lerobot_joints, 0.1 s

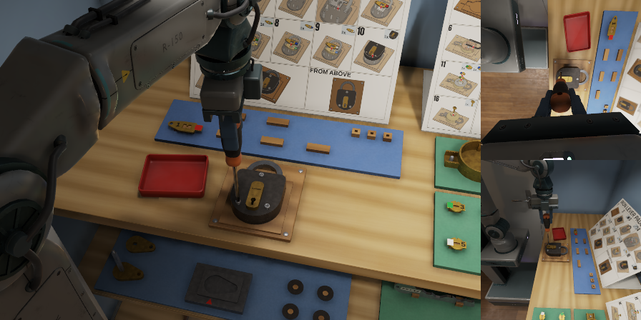R joints 0 -7 -13 108 -2 79 71, 390 -90 1065, 1 -1 -100, 99 12 0, 31. Torso joints 384. Camera -93 -257 1584, 63 21 -75, 25 -97 -6
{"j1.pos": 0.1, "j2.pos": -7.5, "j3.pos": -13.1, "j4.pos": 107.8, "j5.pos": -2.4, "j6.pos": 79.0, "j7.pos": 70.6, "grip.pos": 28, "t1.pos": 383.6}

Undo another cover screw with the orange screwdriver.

{"j1.pos": -2.2, "j2.pos": -7.2, "j3.pos": -15.0, "j4.pos": 108.0, "j5.pos": -2.4, "j6.pos": 78.7, "j7.pos": 40.4, "grip.pos": 0, "t1.pos": 383.3}
